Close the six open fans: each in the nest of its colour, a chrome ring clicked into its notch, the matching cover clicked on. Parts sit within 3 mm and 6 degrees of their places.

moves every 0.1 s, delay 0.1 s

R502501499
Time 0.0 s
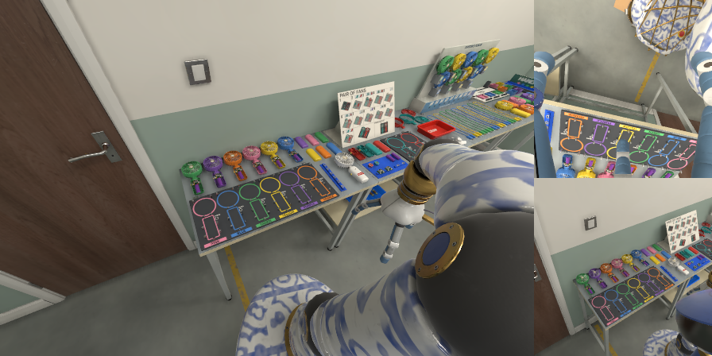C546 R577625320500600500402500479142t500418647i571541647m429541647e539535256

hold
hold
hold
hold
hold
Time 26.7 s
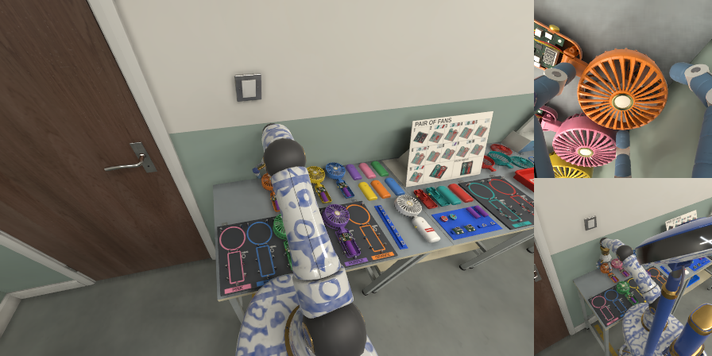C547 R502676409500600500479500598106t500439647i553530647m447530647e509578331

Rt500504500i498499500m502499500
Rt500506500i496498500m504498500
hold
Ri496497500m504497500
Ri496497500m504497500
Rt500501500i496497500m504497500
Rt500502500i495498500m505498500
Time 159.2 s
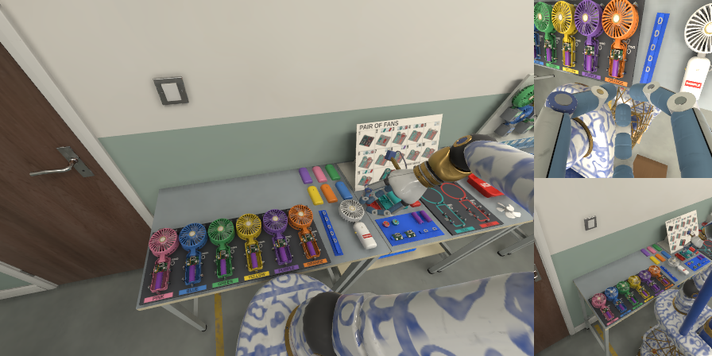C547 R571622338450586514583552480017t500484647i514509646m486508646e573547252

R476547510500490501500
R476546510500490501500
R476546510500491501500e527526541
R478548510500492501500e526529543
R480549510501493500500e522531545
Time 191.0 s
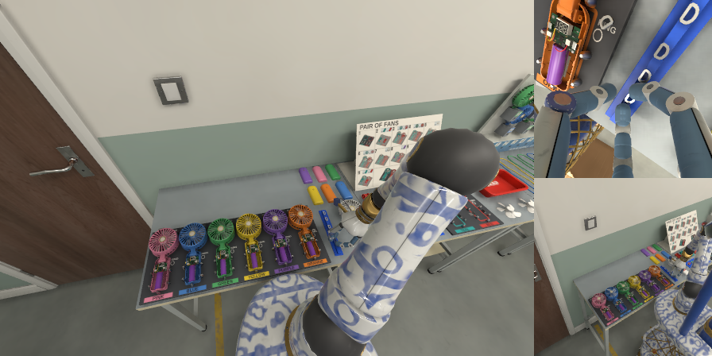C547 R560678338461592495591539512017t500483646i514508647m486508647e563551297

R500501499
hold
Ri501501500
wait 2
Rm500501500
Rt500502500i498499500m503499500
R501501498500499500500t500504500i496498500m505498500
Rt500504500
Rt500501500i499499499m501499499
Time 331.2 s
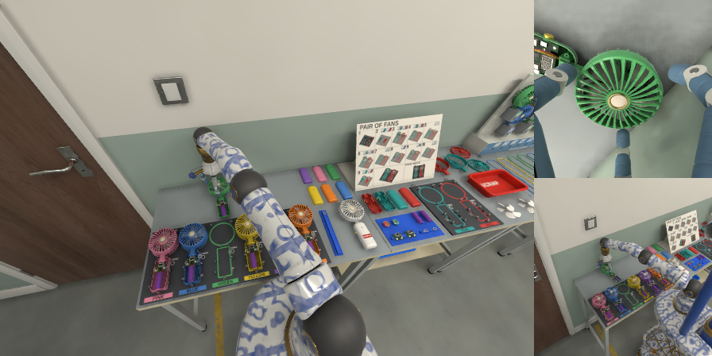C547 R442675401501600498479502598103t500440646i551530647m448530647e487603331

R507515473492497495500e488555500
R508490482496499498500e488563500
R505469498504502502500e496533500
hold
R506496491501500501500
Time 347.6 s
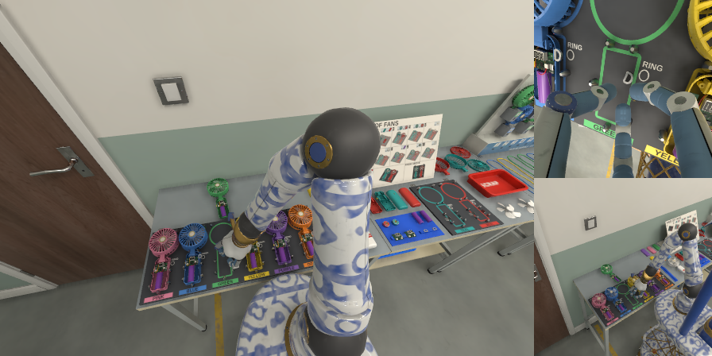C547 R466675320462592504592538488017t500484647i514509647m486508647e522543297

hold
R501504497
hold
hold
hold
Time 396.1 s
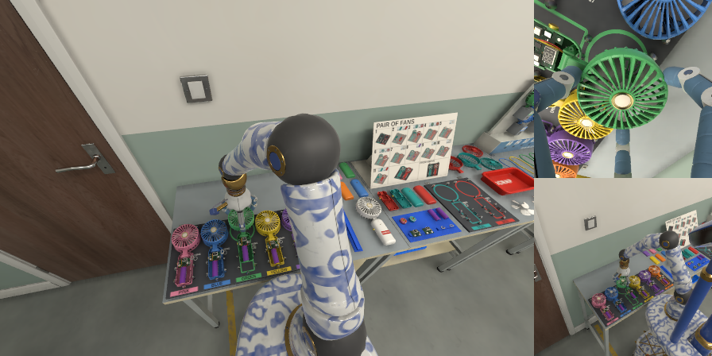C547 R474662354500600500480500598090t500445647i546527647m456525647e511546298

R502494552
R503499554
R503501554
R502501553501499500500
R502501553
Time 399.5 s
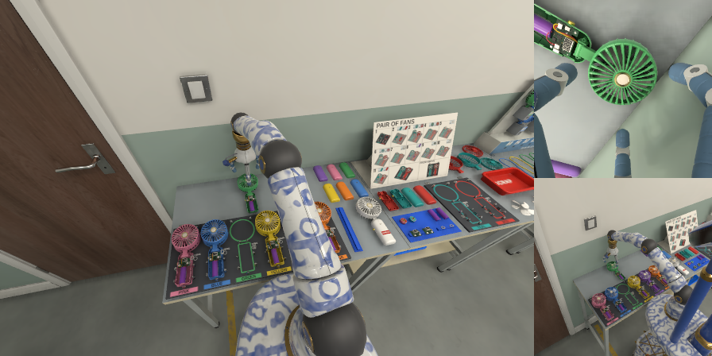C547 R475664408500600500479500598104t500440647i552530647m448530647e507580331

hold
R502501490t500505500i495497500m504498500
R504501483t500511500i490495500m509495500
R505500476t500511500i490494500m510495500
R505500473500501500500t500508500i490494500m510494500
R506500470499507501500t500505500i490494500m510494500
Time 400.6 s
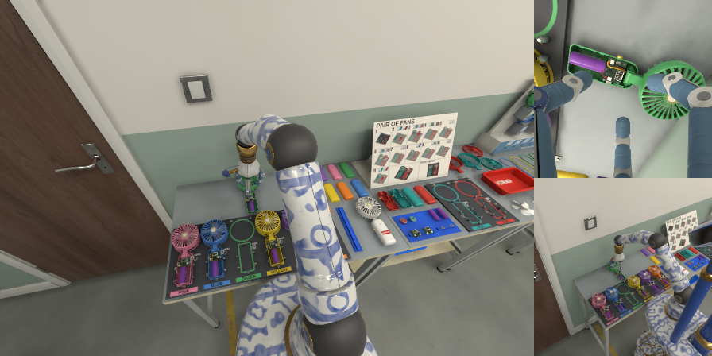C547 R479665387496600497503503600059t500458647i530518647m469518647e511562319

R505500475496518503500t500513500i489494500m511494500
R505501476497518503500t500513500i490494500m511494500
R505501476497518503500t500513500i495497500m505497500
R505500476497518503500t500506500i496497500m505497500
R505500477497518503500t500506500
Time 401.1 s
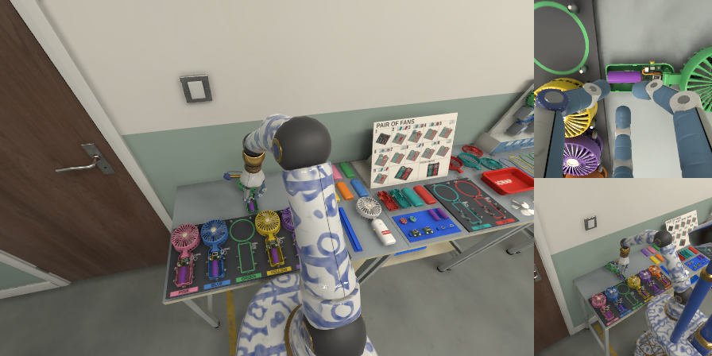C547 R481665374489599494536510593024t500478647i516510647m483510647e514554312

R505500477496518503500t500504498i493496497m507496497
R505501478496518503500t500503500i499500500m501499500
R505501478497518503500t500501500
R504500477497518503500m498501501
R504500477497519503500
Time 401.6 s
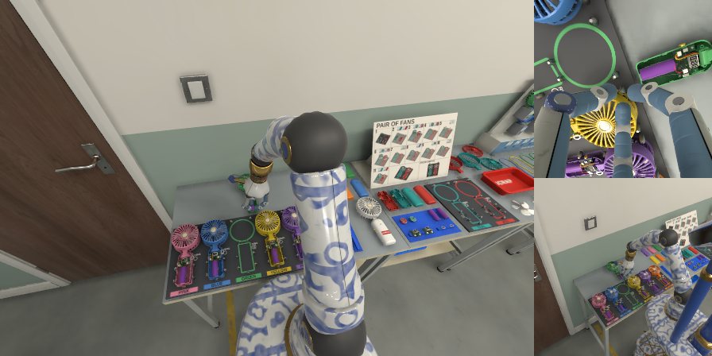C547 R484665362482598493565518574015t500484646i513508646m487507647e517548305

R505501476497519503500i501500500
R505501476496518503500
R505501476496518503500
R505501476497518503500
R505502475497518503500
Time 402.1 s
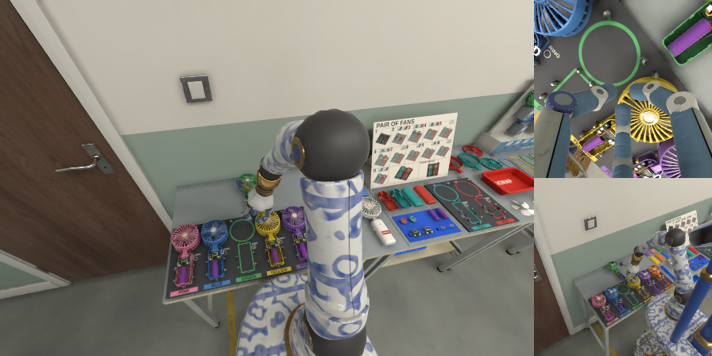C547 R486665350474596494585525546017t500484647i514508647m486508647e520544296

R505504474497518503500
R505506474497518503500
R505508474497518503500
R504512474497517503500
R504514475497516503500
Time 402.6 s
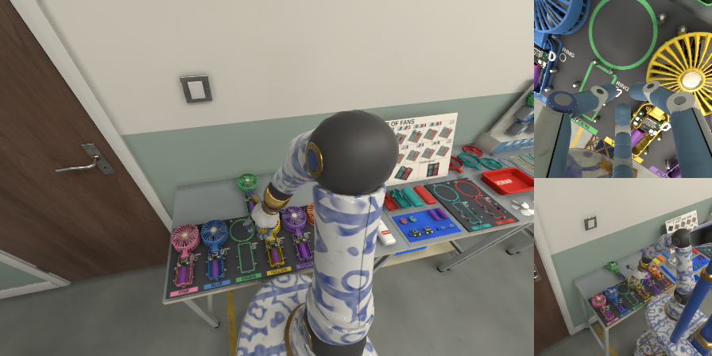C547 R488667339469595499594531516017t500484647i514508647m486508647e523540289

R504514479497511502500
R504512484499505500500
R502508491500502500500
hold
hold
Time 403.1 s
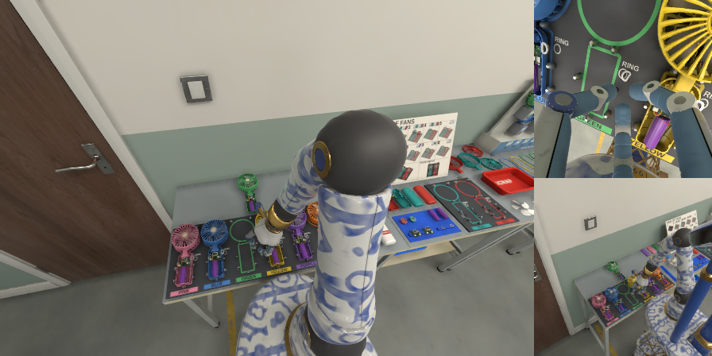C547 R490673328466594502594534495017t500484647i514508647m486508647e525540289

hold
hold
R497503500
R493504503
R490506505
R491508505
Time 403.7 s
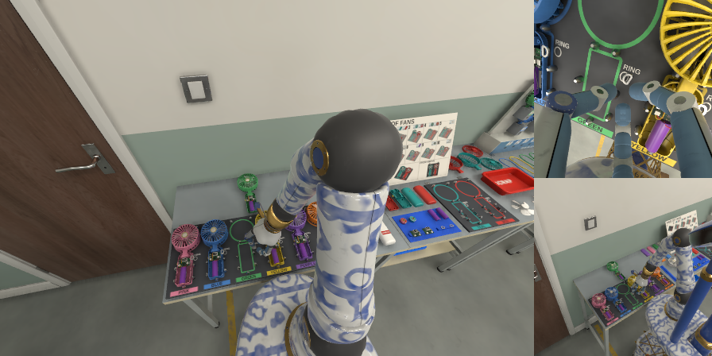C547 R489674329466594502594534495017t500484647i514508647m486508647e524541291

R495509503
R498508501
R500505499
hold
hold
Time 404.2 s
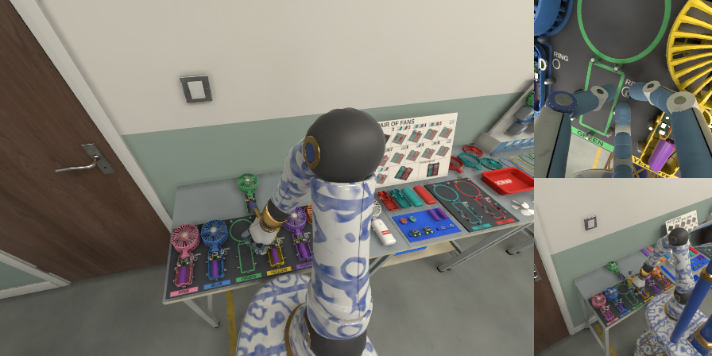C547 R486677331466594502594534495017t500484647i514508647m486508647e523543296

hold
R500502499
R500504499
R501505498
R501504498
hold
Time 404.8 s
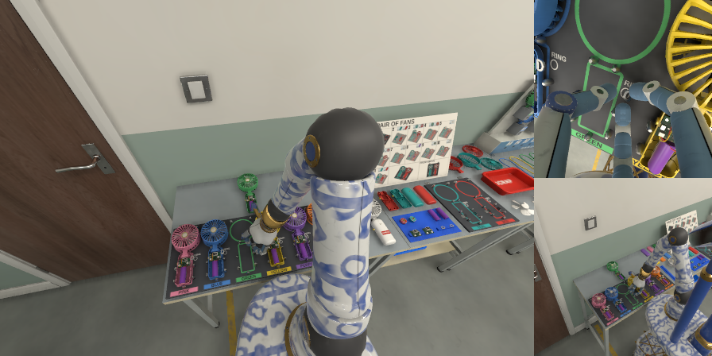C547 R486678331466594502594534495017t500484647i514508647m486508647e524543297

R500502498
R500503498
hold
hold
R500503498
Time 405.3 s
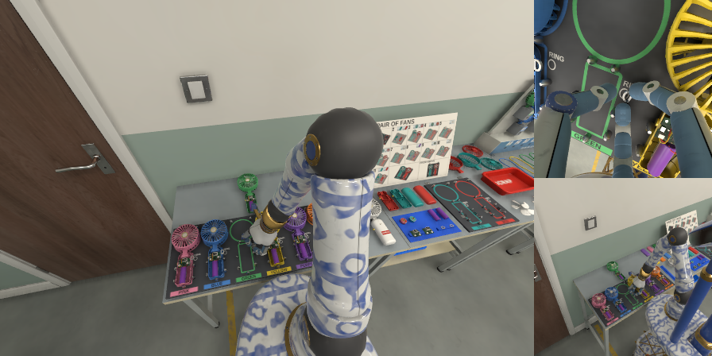C547 R486679331466594502594534495017t500484647i514508647m486508647e524544298

hold
hold
Rm499501500
hold
hold
hold
Ri500501500
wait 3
Rt500505500i496498500m504498500
R501501498500499500500
Ri496497500m504498500
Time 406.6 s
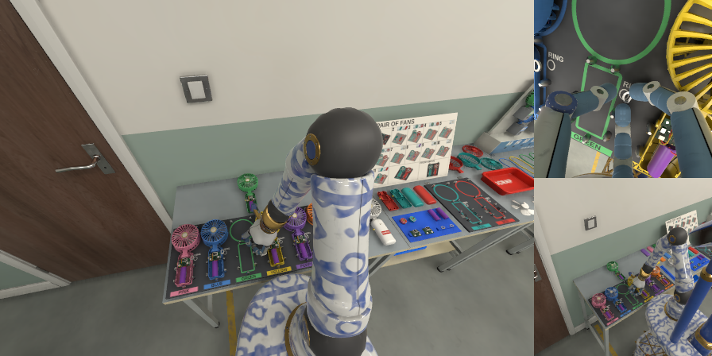C547 R486679331466594502594534495016t500484647i514508647m486508646e524544298

Rt500502499i497498499m503498499
R500502498t500502499i497498499m503498499
Rt500501500i499500500m501500500
Rt500500501
hold
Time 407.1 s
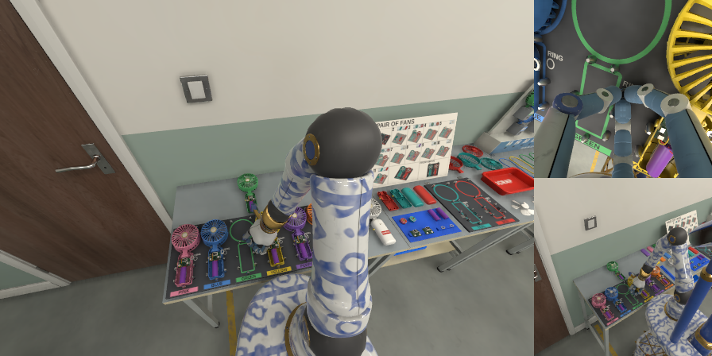C547 R486679331466594501594534496005t500490646i509505646m491505646e524544298

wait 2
Rt500495499i505502500m495502500
Ri505503500
Rt500495500
hold
R500500498
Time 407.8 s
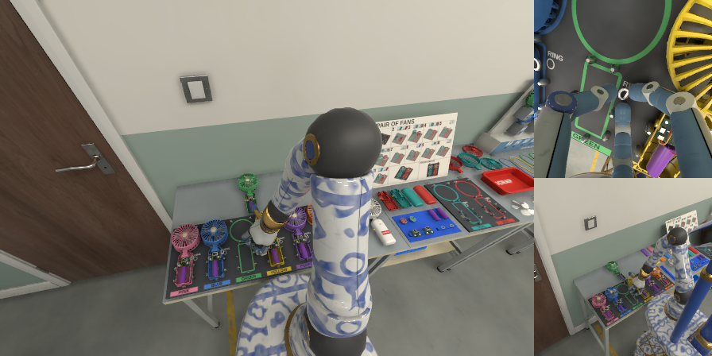C547 R486679331466594501594534496015t500484646i514508646m486508646e524544298

R500498498
R500495498
R500493497
R499493497
hold
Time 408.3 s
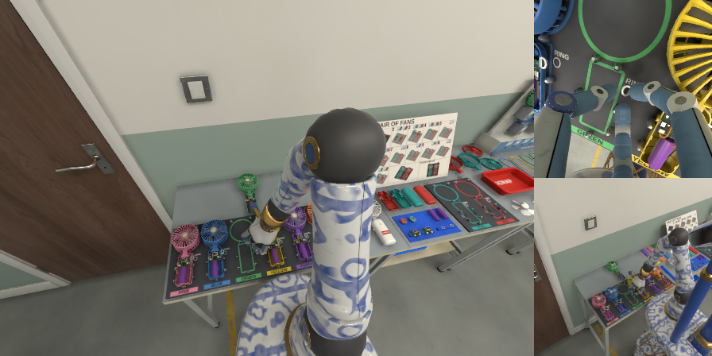C547 R486677331466594502594534496017t500484647i514508646m486508646e523543295

hold
hold
hold
R501502499500501495500t500503500i498499500m501500500
R501503500499501490500t500505500i496497500m504498500
R500504500500501493500t500505500
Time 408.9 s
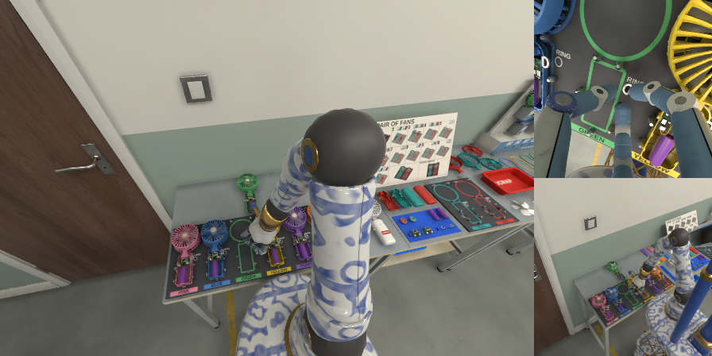C547 R486676331469595501595531495016t500484647i514508646m486508646e521542293

R500504500t500504500i496497500m504498500
R501504499t500503499i497498499m503499499
R500505498500500500500t500503499i497498499m502499499
R500505498t500500499i499500500m501499500
R501505499t500499501
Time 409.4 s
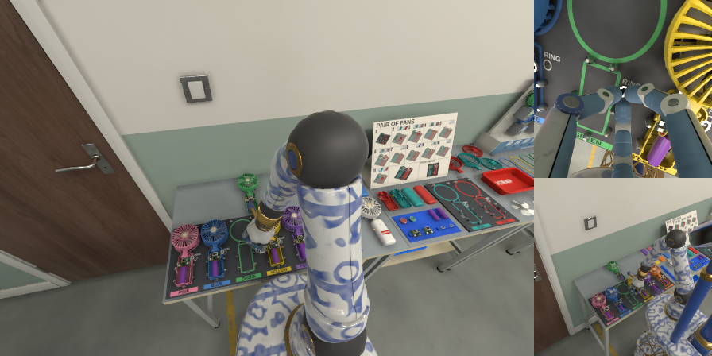C547 R486678331475597501597525495005t500490646i509505646m491506646e517543294

R501504499500500500500t500499501m500500501
hold
R499501498
R498501498500499500500
R497501499500494500500
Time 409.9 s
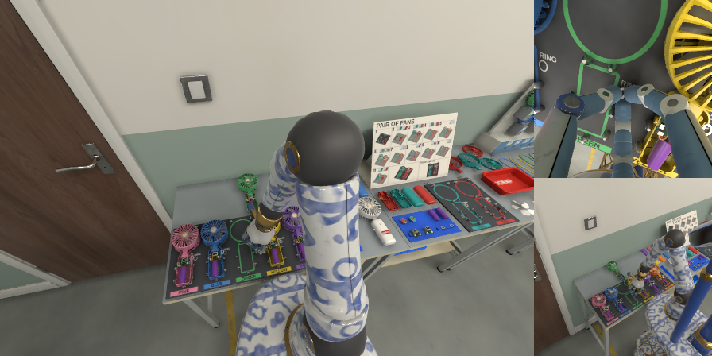C547 R486679331476597501597524495005t500490647i509505646m491505647e517543295

R497501499500489500500
R497501498500486500500
R497501498500485500500
R498501499500486500500
R498501498500486500500
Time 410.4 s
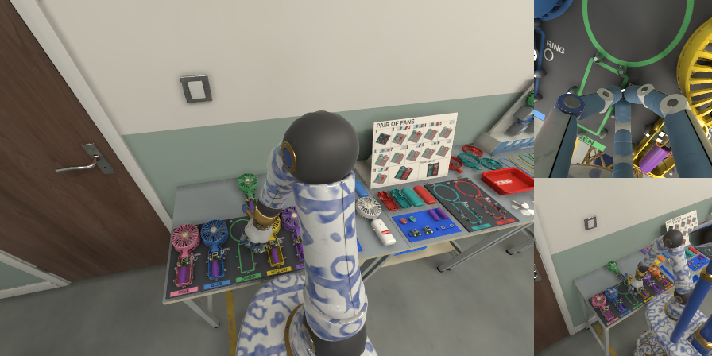C547 R484679331476597496596524514005t500490647i509505646m491505647e516544297

R497501498500486500500
R497501498500487500500
R497500498500490500500
R497500497500493500500
R497501497500494500500
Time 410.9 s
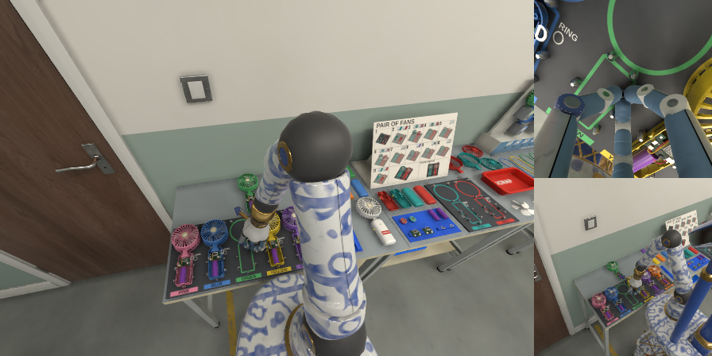C547 R483679331478597491590524536005t500490647i509505646m491505647e515545298

R498501498500494500500
R498500498500495501500
R497500497500495501500
R497501497500495500500
R497501497500494500500
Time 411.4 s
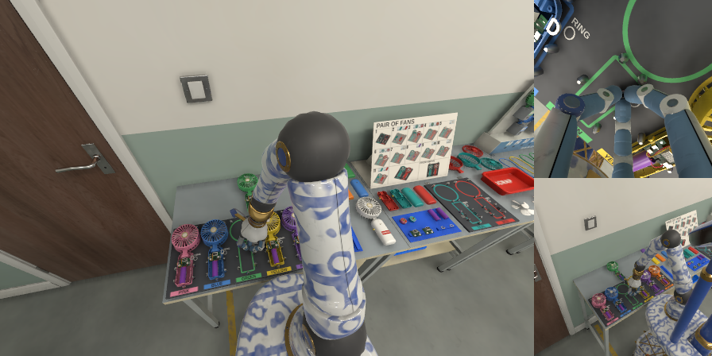C547 R481679330478597488586525546005t500490647i509505646m491505647e514546299

R498500497500494500500
R498500497500494500500
R498501497500493500500
R498501497500493500500
R498500497500494500500
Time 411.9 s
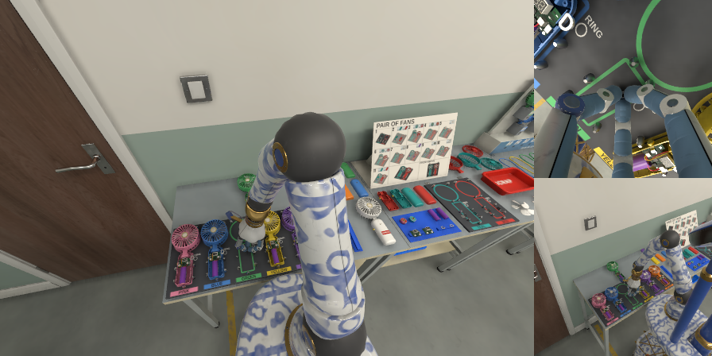C547 R480679329480597486580525555005t500490647i509505646m491505647e513546299

R498500497500494500500
R498501497500493500500
R498501497500494500500
R499499498500496500500
R501497499t500497500i502501500m498501500
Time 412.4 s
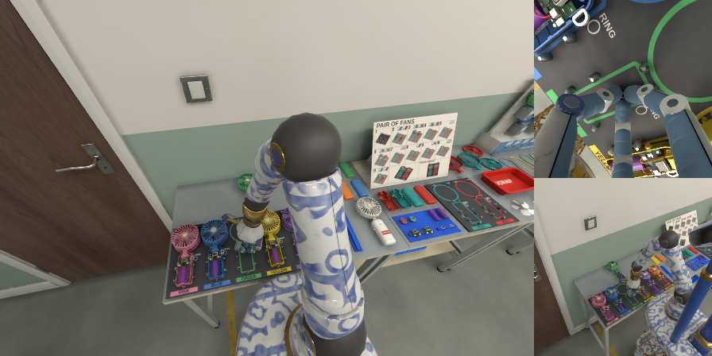C547 R479679328482597483572525564005t500490647i509505646m491505647e512547299

R502494499t500494500i506503500m495503500
R502491500
R502489500i504502500
R502489500
R501492500
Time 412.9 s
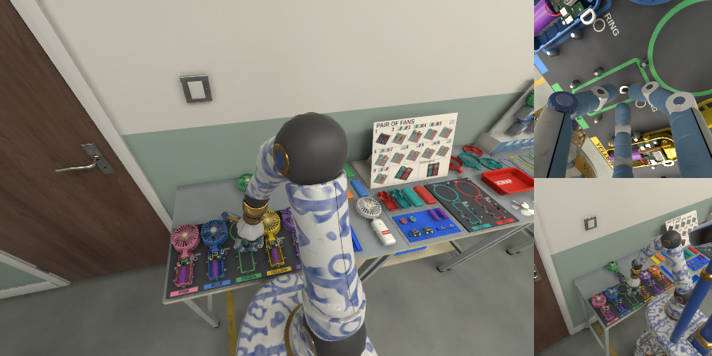C547 R480675328482597483571525566016t500484647i514508646m487508647e514545296

R501496499
R500499499
hold
hold
hold
R499498499500497500500
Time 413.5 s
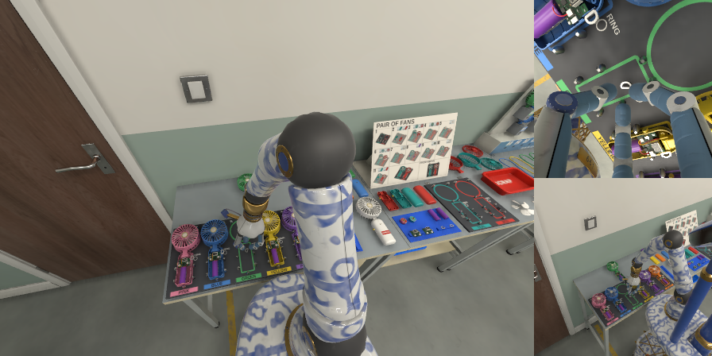C547 R480673328482597483571525566016t500484647i514508646m486508647e514544295

R497496499500493500500
R496497500499488500500
R497500500499485500500
R498501500499483499500
R499500500499482499500
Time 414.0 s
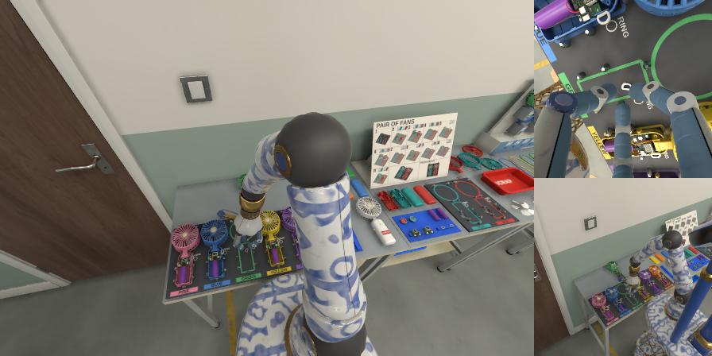C547 R479672329485597479560525576016t500484647i514508646m486508647e513544296

R498500500498482499500
R498501499498482499500
R498501499499482500500
R498500499499482500500
R499500500498482499500
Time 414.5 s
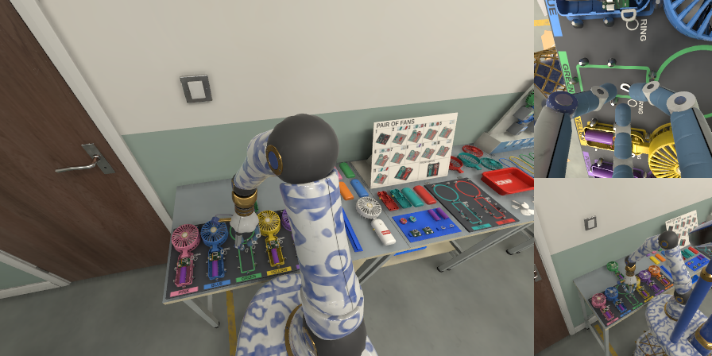C547 R478672329495596473531527591017t500484647i514508646m486508647e511547299

R498501500498483499500
R498501499499483499500
R498500499499482499500
R498500498498482499500
R498501499498482500500
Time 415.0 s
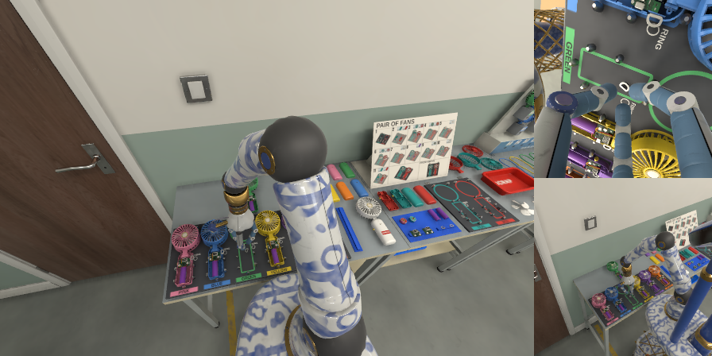C547 R477671329506595471500529596017t500484647i514508646m486508647e508549302

R499501499499482500500
R499501499499482499500
R498501499499482499500
R498501499499483499500
R498500499498483499500
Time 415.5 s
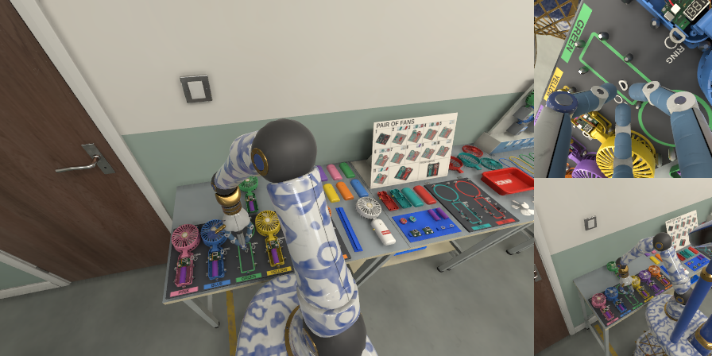C547 R476672329516594472468532589017t500484647i514508646m486508647e505551303

R498501499498482499500
R498501499499482500500
R498501498499482500500
R499501498499482499500
R499501499499482499500
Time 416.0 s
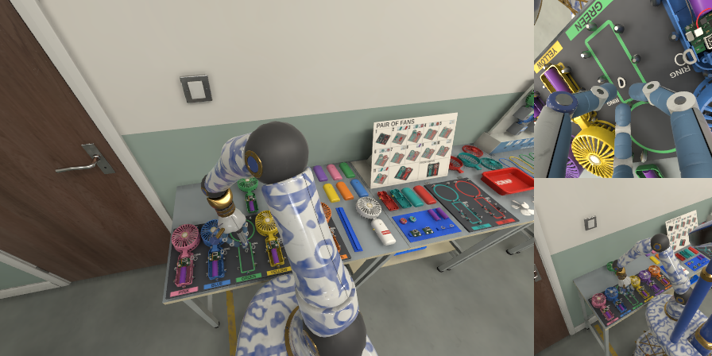C547 R476672329526594476440535572017t500484647i514508646m486508647e502552304

R499501499498483499500
R499502498498482499500
R498502498499482500500
R498501498499482500500
R499501499499482499500
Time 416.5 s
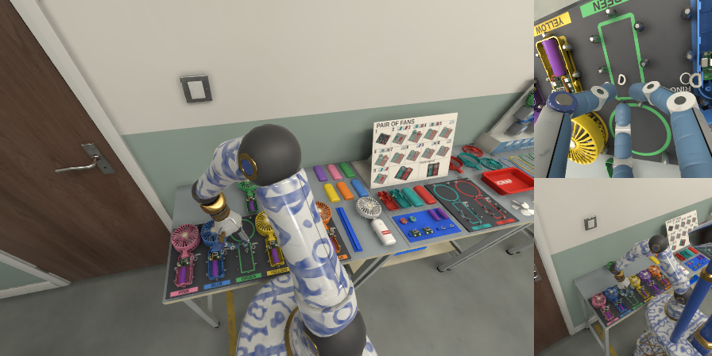C547 R475672330534593484420537547017t500484647i514508646m486508647e500553304

R500502499499483499500
R500503498499483499500
R499503498499483499500
R499503498499485500500
R500504498499488500500
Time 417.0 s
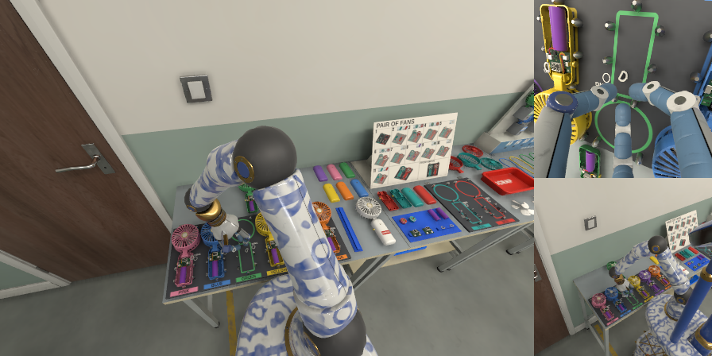C547 R475673330538592493410539521017t500484647i514508646m486508647e498553303

hold
hold
R501501499500500500500
hold
hold
R505501497
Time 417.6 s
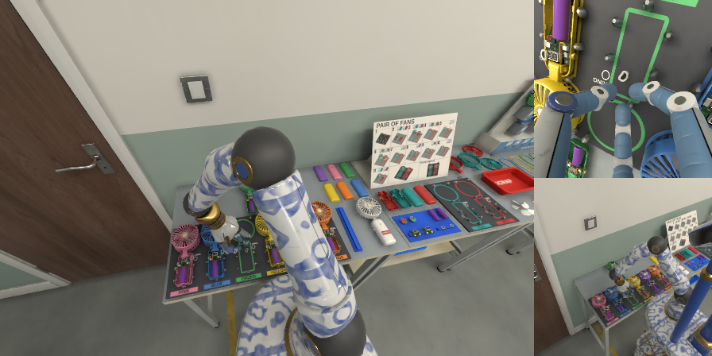C547 R475674330539592497408540507017t500484647i514508646m486508647e498554303

R510503494
R513504492500501500500
R513505493
R510508495
R505509497
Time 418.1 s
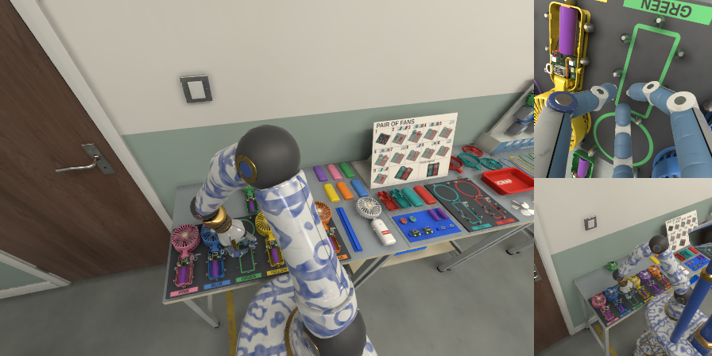C547 R480676327539592496408539508017t500484647i514508646m486508647e499552302

R501506498
hold
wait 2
R500501499
R500503499
R500503499
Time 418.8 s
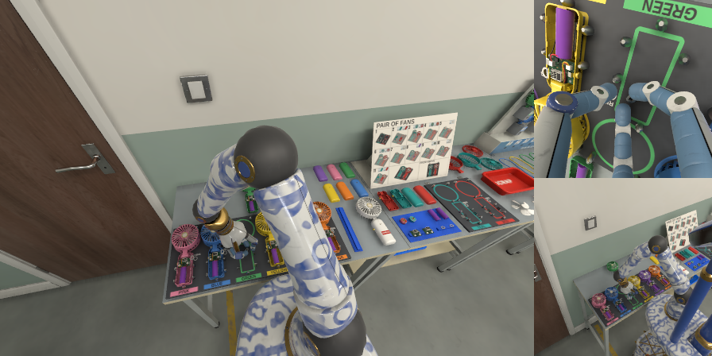C547 R481678327539592496409540508017t500484647i514508646m486508647e499553303

R500502499
R500502498
hold
R500502499
hold
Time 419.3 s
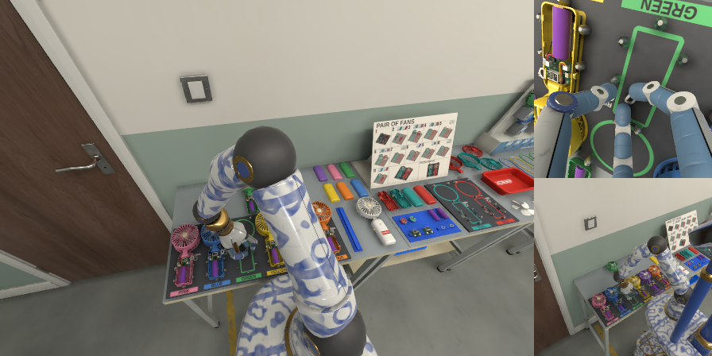C547 R481679327539592496409540508017t500484647i514508646m486508647e498554303

R501502499
R501501499
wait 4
Rm499501501
R500500498t500505499i496498500m504498500
hold
Rt500504500
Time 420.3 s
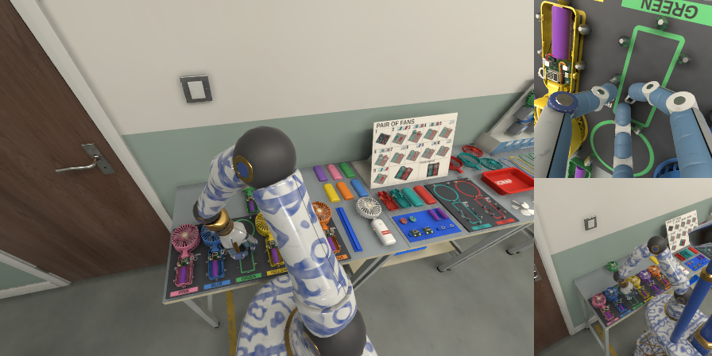C547 R481679327539592496409540508013t500486646i513507646m487508647e498554303

Rt500502500i498499499m503498499
hold
Rt500501499
Rt500500499
hold
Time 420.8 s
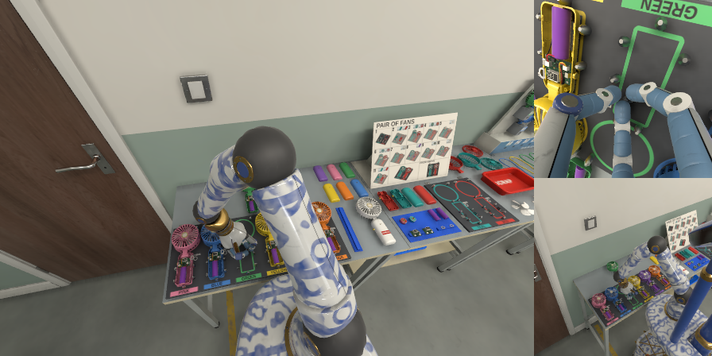C547 R481679327539592496409540508008t500489646i512506646m489506647e498554303

hold
hold
R500496499
R500489500500499500500
R500479504500498500500
R499473512500497500500
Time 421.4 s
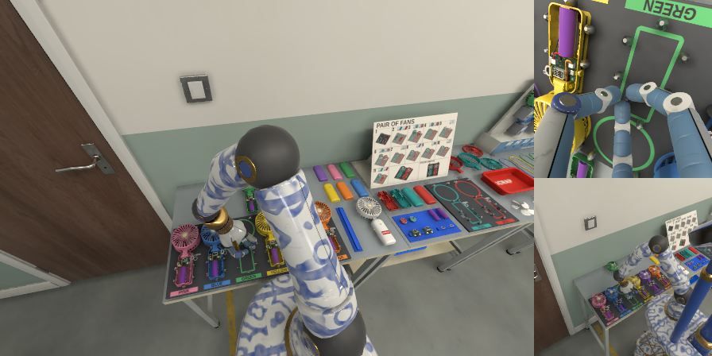C547 R481676328539592497408540507008t500489645i512506646m489506647e499552302

R497481529500494500500
R496492545500492500500
R495499552501491500500
R495500553501491500500
R494501551501491500500
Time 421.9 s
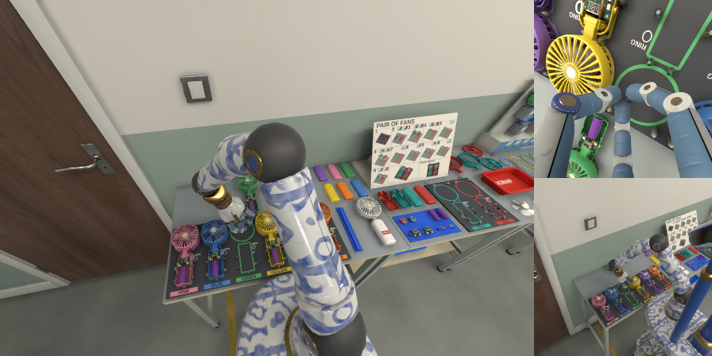C547 R478669349539592501408539495008t500489645i512506646m489506647e502553305

R494501552501490500500
R495503549501491500500
R496507542501493500500
R497512526501495500500
R499514510
